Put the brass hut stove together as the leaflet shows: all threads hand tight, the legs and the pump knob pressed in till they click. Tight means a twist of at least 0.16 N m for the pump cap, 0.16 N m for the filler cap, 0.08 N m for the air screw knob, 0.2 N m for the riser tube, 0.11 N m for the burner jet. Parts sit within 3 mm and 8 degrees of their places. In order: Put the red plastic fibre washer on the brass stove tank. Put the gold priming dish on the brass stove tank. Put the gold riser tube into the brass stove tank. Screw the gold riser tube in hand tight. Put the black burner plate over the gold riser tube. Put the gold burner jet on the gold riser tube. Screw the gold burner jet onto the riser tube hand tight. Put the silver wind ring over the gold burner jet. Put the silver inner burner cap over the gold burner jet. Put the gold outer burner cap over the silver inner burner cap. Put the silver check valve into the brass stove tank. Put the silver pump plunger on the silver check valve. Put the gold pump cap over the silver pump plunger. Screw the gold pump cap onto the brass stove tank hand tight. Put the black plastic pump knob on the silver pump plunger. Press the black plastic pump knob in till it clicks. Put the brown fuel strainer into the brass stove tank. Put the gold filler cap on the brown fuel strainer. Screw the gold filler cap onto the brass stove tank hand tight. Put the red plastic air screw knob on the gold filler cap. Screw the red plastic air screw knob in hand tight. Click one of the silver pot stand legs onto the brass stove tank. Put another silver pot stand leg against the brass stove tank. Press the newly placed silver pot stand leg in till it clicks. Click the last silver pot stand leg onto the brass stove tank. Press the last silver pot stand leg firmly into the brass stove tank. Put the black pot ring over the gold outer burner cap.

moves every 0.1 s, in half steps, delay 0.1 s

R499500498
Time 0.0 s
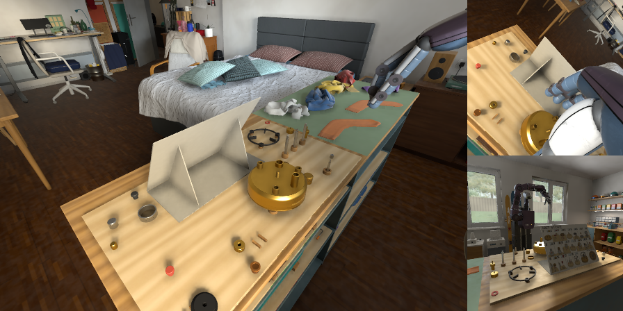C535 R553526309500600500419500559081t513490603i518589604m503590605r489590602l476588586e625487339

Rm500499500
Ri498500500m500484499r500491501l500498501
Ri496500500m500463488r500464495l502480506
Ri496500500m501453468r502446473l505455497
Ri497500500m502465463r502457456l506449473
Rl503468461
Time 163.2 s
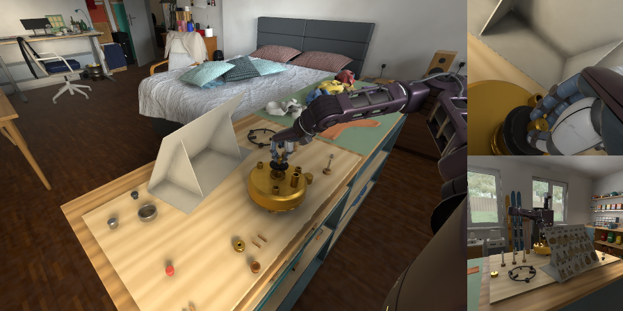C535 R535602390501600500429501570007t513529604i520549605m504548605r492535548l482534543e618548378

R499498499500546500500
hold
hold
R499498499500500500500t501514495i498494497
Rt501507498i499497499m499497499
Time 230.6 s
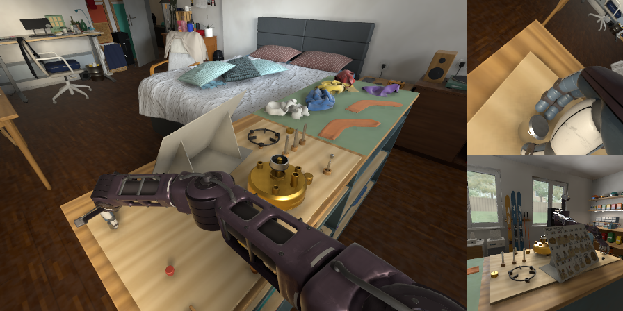C535 R410634360500600500428500570034t513516604i520562605m506562605r492534555l482533550e490576323

Rt500504500i500496500m500495500
Rt500504500i500496500m500495500
Rt500504500i500496500m500495500
Rt500499500i500496500m500499500
hold
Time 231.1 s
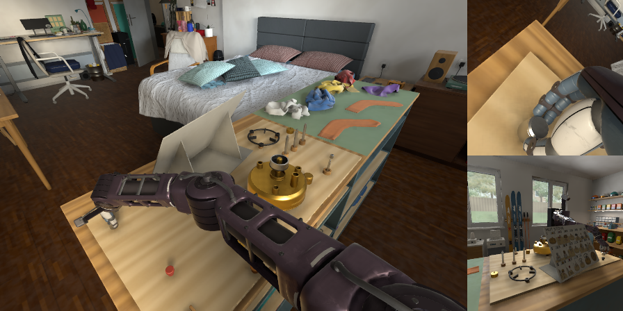C535 R410634360500600500428500570021t513521605i520555605m506555606r492534555l482533550e490576323

Rt500507498i500498499m499497498
Rt501514497i499497499m499494498r500500498l500500498
Rt501511498i499499499m500496499l501500498
R501486497i499496499m500495499r500500497
R501466497t500509498m500494498l501501498
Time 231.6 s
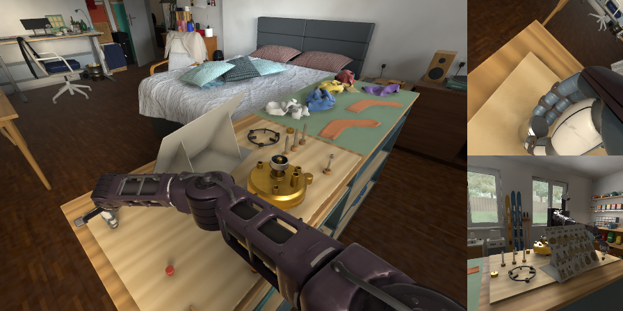C535 R410634360500600500428500570019t513523604i520555605m505554605r492534554l482533548e490576323

R506436494500498500500i499494499r500500498
R512410489500492500500t500510498r500500498l500500498
R523392475500484500500t500511497r500500498l500500498
R537392460500476500500t501513496i500494498m500493497r500500498
R548398447500468500500t501514496r500500498l500500498e570454538
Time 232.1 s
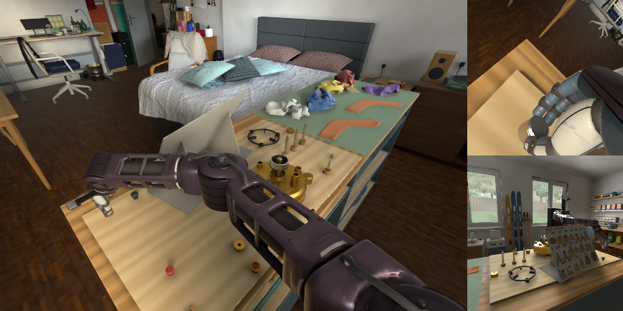C535 R412616357500600500424500565019t513523605i519554605m505554605r492534551l482533546e497567329

R558406437499460498500t501514496i499494498r500500498l500501498e574456536
R567416427499452498500r500501498e579466529
R573428422499448498500e580472523
R576438420497446499500e577480518
R574452421496448498500
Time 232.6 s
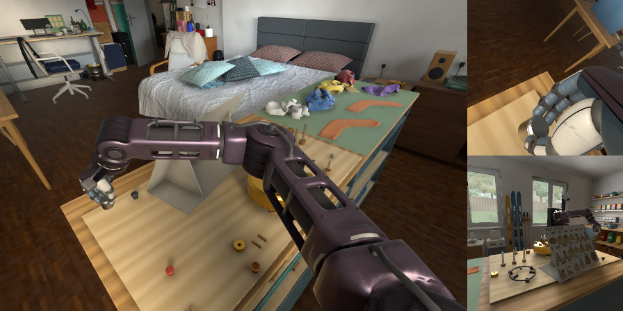C535 R428592341499600501406499533018t513523604i520554605m505554605r492535548l482534543e517557338

R564470431499454498500
R546490448499466498500r500501499l500501499
R526502469499480498500
R510502485
hold
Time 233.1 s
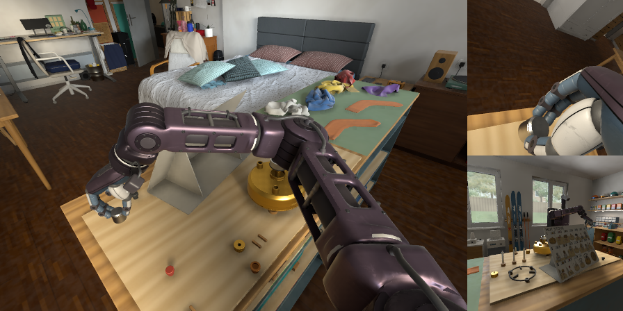C535 R442586326499600501400499499018t513523604i520554605m505554605r492535547l482535543e529556340

R501500497497498499500
R501500497
hold
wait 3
R498500497
hold
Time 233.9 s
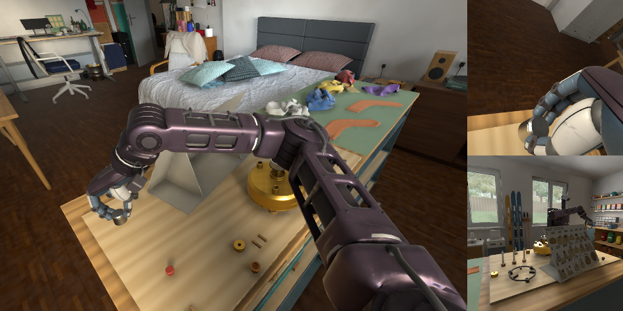C535 R443586326500600499400500498018t513523604i520554605m505554605r492536547l482535542e530557340

hold
hold
B499498500
B497494502
B493488504
B489481505
